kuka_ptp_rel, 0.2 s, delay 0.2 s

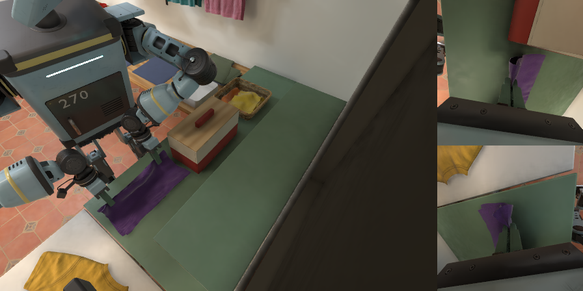R joints 80 46 -101 132 -145 78 -3, 354 -156 60, 37 6 -93, -92 -12 -38, 3. L joints 106 12 -128 128 -132 75 47, 320 75 60, 37 5 -93, 92 14 37, 2. Torso joints 487. Base. Camera 872 -122 817, -44 45 -78, 70 71 1

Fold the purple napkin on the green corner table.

R: PTP_REL {A1 -1.88, A2 -0.18, A3 -1.08, A4 0.50, A5 -3.53, A6 0.85, A7 1.70}
R: GRIP(5.6)
L: PTP_REL {A1 -2.01, A2 -1.00, A3 -1.00, A4 0.17, A5 -2.44, A6 1.67, A7 2.19}
L: GRIP(5.1)
